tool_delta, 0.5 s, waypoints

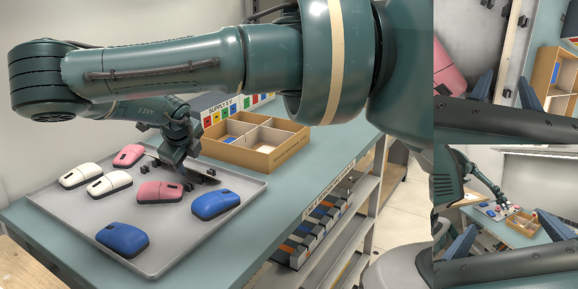R 568 132 747, -100 7 2, 0 -38 93, 110. L -99 404 798, 3 82 56, 56 -48 67, 46. Base. Camera 455, -3 41 91, 100 7 0

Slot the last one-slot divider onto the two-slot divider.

L496500511500501500500 B500500500
